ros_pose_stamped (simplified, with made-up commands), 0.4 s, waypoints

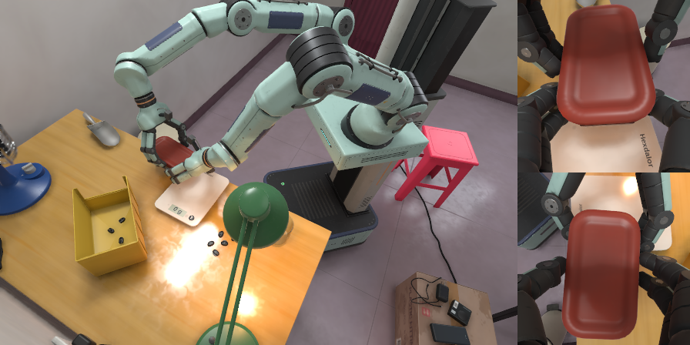R 711 50 842, -23 35 -91, 75 66 6, 94, tips 0 -60 177, 15 56 178, -15 56 178. L 683 87 804, 50 -52 -70, -76 -65 -6, 70, tips 0 50 176, 15 -44 178, -15 -42 178. Camera 646 763 1590, -21 -59 -78, -96 26 7
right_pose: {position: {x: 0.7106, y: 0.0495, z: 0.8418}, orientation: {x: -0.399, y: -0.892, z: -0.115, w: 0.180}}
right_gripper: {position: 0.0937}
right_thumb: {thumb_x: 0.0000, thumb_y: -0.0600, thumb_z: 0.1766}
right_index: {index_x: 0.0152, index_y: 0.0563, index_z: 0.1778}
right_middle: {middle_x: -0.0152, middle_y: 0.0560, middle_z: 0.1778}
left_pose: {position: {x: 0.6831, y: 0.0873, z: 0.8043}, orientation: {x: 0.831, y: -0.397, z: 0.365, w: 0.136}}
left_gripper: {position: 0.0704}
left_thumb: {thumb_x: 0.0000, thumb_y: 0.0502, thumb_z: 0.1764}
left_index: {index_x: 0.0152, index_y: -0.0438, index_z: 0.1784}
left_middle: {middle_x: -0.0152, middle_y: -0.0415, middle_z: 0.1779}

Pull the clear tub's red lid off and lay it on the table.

right_pose: {position: {x: 0.7100, y: 0.0489, z: 0.8469}, orientation: {x: -0.399, y: -0.892, z: -0.115, w: 0.180}}
right_gripper: {position: 0.0771}
right_thumb: {thumb_x: 0.0000, thumb_y: -0.0374, thumb_z: 0.1752}
right_index: {index_x: 0.0152, index_y: 0.0348, index_z: 0.1764}
right_middle: {middle_x: -0.0152, middle_y: 0.0348, middle_z: 0.1768}
left_pose: {position: {x: 0.6834, y: 0.0877, z: 0.8050}, orientation: {x: 0.831, y: -0.396, z: 0.366, w: 0.136}}
left_gripper: {position: 0.0557}
left_thumb: {thumb_x: 0.0000, thumb_y: 0.0281, thumb_z: 0.1733}
left_index: {index_x: 0.0152, index_y: -0.0255, index_z: 0.1753}
left_middle: {middle_x: -0.0152, middle_y: -0.0243, middle_z: 0.1750}
